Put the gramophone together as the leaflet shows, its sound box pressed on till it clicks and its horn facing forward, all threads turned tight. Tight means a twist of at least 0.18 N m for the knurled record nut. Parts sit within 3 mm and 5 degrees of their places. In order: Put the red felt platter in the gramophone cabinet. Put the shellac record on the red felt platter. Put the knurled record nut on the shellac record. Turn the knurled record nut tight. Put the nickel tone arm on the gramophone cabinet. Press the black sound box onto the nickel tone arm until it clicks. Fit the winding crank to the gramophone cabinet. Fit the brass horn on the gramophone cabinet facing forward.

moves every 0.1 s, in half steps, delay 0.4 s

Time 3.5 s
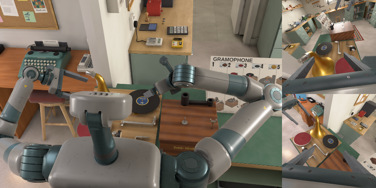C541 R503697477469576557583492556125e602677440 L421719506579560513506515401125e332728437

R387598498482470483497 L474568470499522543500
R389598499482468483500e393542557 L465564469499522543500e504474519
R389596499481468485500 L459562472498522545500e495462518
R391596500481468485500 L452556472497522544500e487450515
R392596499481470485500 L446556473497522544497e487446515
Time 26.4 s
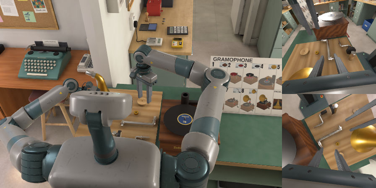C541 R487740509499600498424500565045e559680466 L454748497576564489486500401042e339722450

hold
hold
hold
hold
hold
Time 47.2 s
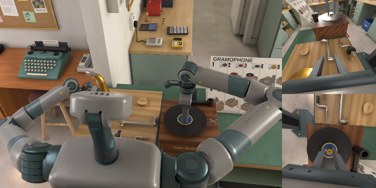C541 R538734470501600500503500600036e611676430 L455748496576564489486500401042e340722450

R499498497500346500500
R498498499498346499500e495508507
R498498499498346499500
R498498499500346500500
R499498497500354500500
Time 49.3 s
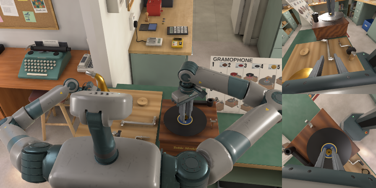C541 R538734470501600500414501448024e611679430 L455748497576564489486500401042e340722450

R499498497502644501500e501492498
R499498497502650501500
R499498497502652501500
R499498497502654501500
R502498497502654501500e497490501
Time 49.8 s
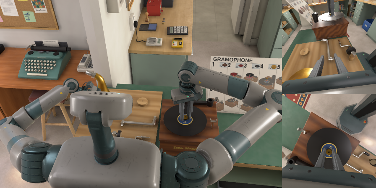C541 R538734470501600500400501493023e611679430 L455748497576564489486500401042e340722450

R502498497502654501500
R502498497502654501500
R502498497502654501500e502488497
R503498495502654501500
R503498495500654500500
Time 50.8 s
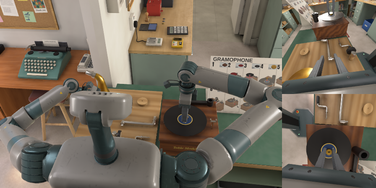C541 R537734470500600500542499591023e611675430 L454748497576564489486500401042e340722450

R501498491500654500500
R501498491500654500500e500492500
R501498491499654502500e497488501
R498498492499654502500
R498498492499654502500
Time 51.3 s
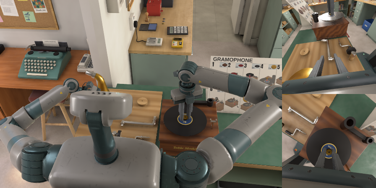C541 R537734471500600501600499509023e612673429 L455748497576564489486500401042e340722450

R498498492499654502500
R498498492499654502500e496492502
R498498492499646502500
R497498493500608500500
hold
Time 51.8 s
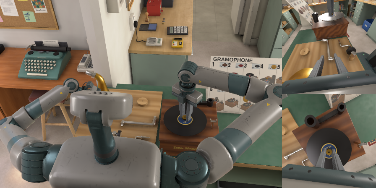C541 R538734470501600501558500418023e612671429 L455748497576564489486500401042e340722450

hold
hold
hold
hold
R497498493500500500513
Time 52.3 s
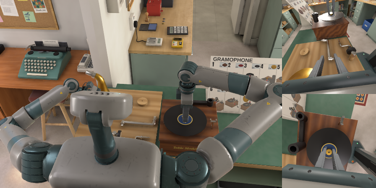C541 R538734470501600500484500401023e611670429 L455748497576564489486500401042e340722450

hold
R498496496
hold
R500498500500492500500
R500498500499452502500
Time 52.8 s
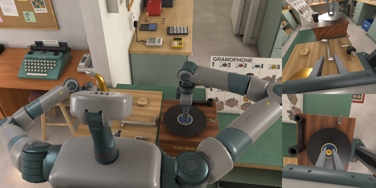C541 R538734470501600500482500402036e611670429 L455748497576564489486500401042e340722450

R501498498499408502500e499508502
R501498498500372500500
R499498497500356500500
R499498497500350500500e498506503
R499500497500348500500
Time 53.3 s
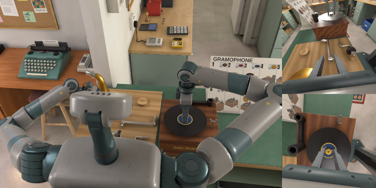C541 R537734470501600500494500400036e611670429 L455748497576564489486500401042e340722450

R499500497500346500500
R499498497500346500500
R499498497500346500500
R501498498500346500500e498510503
R501500498500346500500
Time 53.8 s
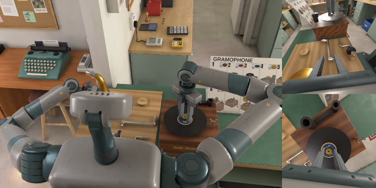C541 R537734470501600500579500439036e612672429 L455748497576564489486500401042e340722450

R501498498500346500500
R499498497500346500500e498510503
R499498497500346500500
R499498497498346499500
R498498499498346499500e495506507
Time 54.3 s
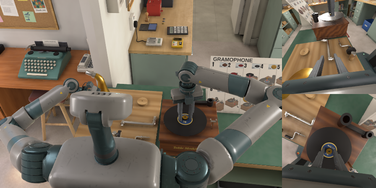C541 R538734470500600500593500538036e612674429 L455748497576564489486500401042e340722450

R498498499500346500500
R501498498500346500500
R501498498500346500500
R501500498500346500500e499506502
R499498497500348500500
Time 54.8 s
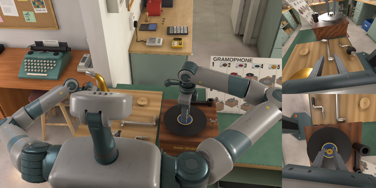C541 R537734470501600500514500599036e611676430 L455748497576564489486500401042e340722450

R499498497498348499500
R499498497499346497500
R499500497501346498500
R499500497500346500500e499508502
R501498498500354500500
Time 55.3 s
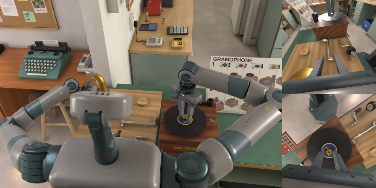C541 R538734470500600500421500562036e612677430 L455748497576564489486500401042e340722450

R501498498498392499500
hold
R499498497500474500500
hold
R499498497
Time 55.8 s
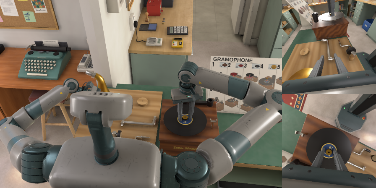C541 R538734470500600500406500465036e611679430 L455748497576564489486500401042e340723450

hold
R501498498500500500494
hold
R499498497500500500494
hold
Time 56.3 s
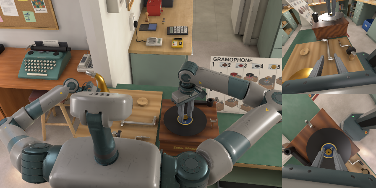C541 R538734470500600500414500448036e611679430 L455748497576564489486500401042e340723450

R499498497500500500494
hold
R498498499500508500494
R498498499500542500500
R498498499500584500500
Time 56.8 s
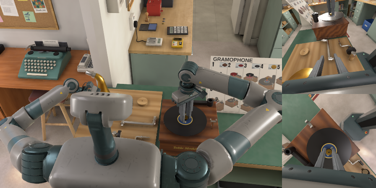C541 R538734470500600500414500448024e611679430 L455748497576564489486500401042e340723450

R498498499500616500500
R499498497500632500500e500490500
R499498497500638500500
R501498498502640501500
R501498498502642501500
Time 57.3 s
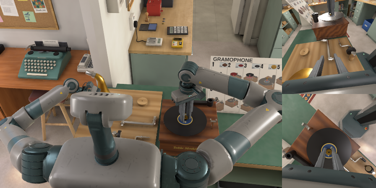C541 R538734470500600500404500472023e611679430 L455748496576564489486500401042e340723450

R501498498503642499500
R501498498501642498500e503490499
R502498497500642500500
R502498497500642500500
R503498495500642500500
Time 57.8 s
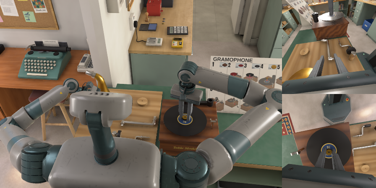C541 R537734470500600500420500560023e611678430 L454748497576564489486500401042e340722450

R503498495500640500500
R503498495500640500500e501492498
R505498493500640500500
R505498493501642498500
R503498492501642498500e500490500
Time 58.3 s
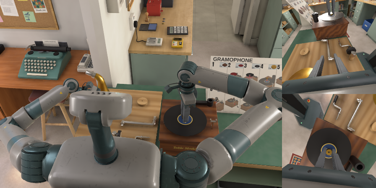C541 R537734470500600500504500600023e611676430 L454748497576564489486500401042e340722450

R503498492500642500500e497488501
R503498492500640500500e501490498
R501498491500640500500e500492500
R501498491500642500500e500490500
R501498491499636502500
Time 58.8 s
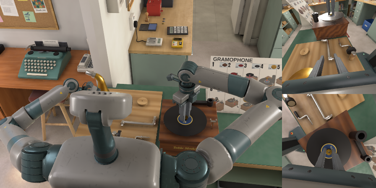C541 R537734471500600501584499554023e612674429 L455748497576564489486500401042e340722450

R501498496500600500500
R501498498498560499500
hold
R502498497500508500504
R502498497500502500500
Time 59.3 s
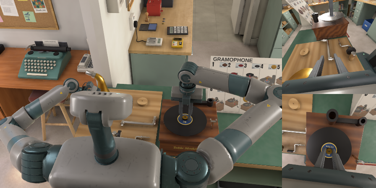C541 R537734470500600501594500465025e612672429 L455748496576564489486500401042e340722450

hold
hold
hold
R502498497500530500500
R502498497500556500500
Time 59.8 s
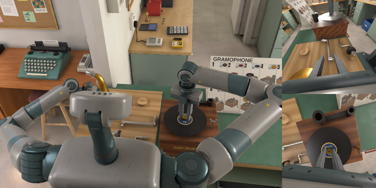C541 R537734470500600500586500449024e612672429 L455748497576564489486500401042e340722450

R502498497500556500500
R502498497501536498504
R504498498
hold
hold
hold
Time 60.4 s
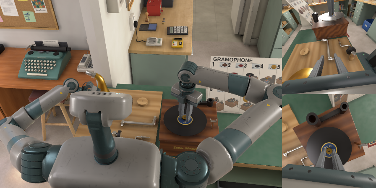C541 R537734470500600500573500431024e612672429 L454748497576564489486500401042e340722450

hold
hold
R502498497500532500500
R502498497500558500500
R502498497500558500500
R502498497500538500504e496492502
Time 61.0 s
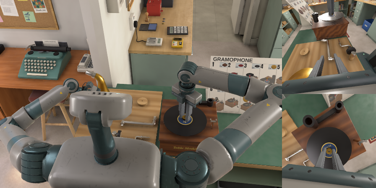C541 R537734470500600501569500428024e612672429 L454748497576564489486500401042e340722450

hold
hold
hold
hold
hold
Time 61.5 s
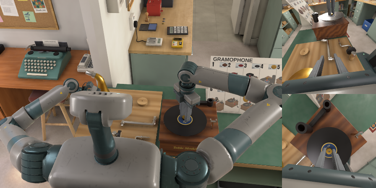C541 R537734470500600501547501412025e612671429 L455748497576564489486500401042e340722450

hold
R503498495498500499517
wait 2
R499498497500500500500
R498488499 L515506496
R498470499 L543520493
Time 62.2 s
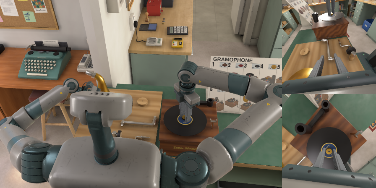C541 R538734470501600500546500411042e612671429 L455748497576564489486500401042e340722450

R505444506504500501500 L570534490
R516422519512500503500 L587542487
R532418534522500508500 L578536488
R548424554534500511500 L553524490
R560438568543500512500
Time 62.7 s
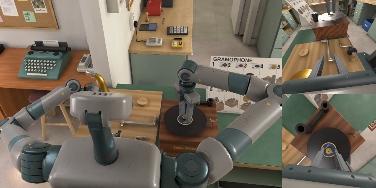C541 R538730470501600501546500411042e611669429 L460751496576564489486500401042e343724452

R566444577549502514500
R571446580551502513500
R571446580551502513500e546518415 L498498499
R567448575547500513500 L498498499
R560454565541500511500
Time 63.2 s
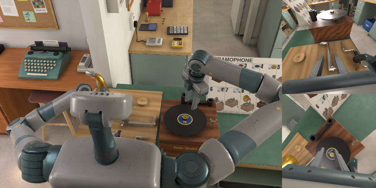C541 R546716481494597522545522414042e619667418 L470756495576564489486500401042e350729455

R545464548530500509500
hold
R509488511511500502500
hold
hold
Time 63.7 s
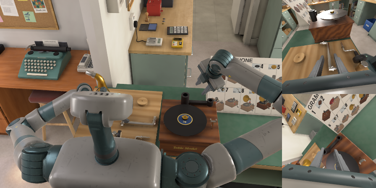C541 R559707495486586549542550424042e626671403 L470755495576564489486500401042e349728455

R498498499
hold
hold
hold
R497498498 L496498499
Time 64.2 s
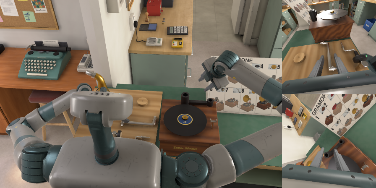C541 R561706497485584553541554427042e627671401 L470756495576564489486500401042e350728455

hold
hold
R497498498
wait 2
L507518497
L515536496500502500500
L523554494
L525554495
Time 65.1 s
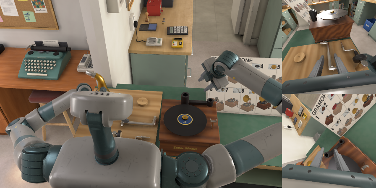C541 R560706497485584553541554426042e627671401 L469756495576564489486500401042e349728454

L519540496
L509522497
hold
hold
hold
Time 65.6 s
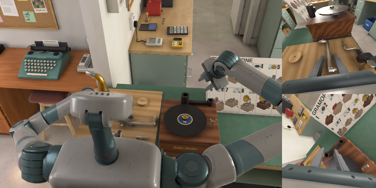C541 R560706497485584553541554426042e627671401 L473764494576564488485500401042e353733454

L499498497500500500460
L499498497500500500460
L498498499500500500460
hold
hold
hold
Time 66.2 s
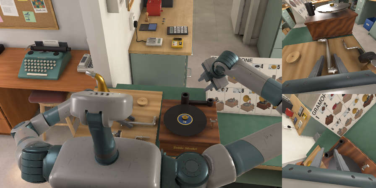C541 R560706497485584553541554426042e627671401 L474765494576564489485500401024e353734454

L499476497
L501450498
L508412498497496498500
L518386498492490497500
L532368495486482495500
L545360495480476494500
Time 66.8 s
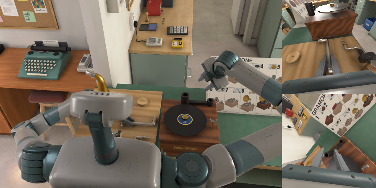C541 R560706497485584553541554426042e627671401 L474763494576564489485500401017e353732455

L553358493476472493500
L557358495474470492500
L559360495473466494500
L565364494471464492500
L568374493470462491500
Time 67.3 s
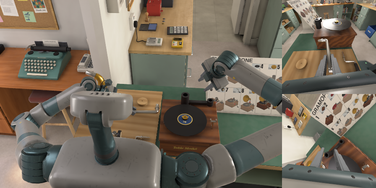C541 R560706497485584553541554426042e627671401 L480739494578562492497491400017e356723462

R496496499502500501500 L571388493470462491500
R484496501509502504500 L571404493468462490500
R469494506520502506500 L569416494467460492500
R454492510530502509500 L571428495467460492500
R439490514541500511500 L571440495468460490500
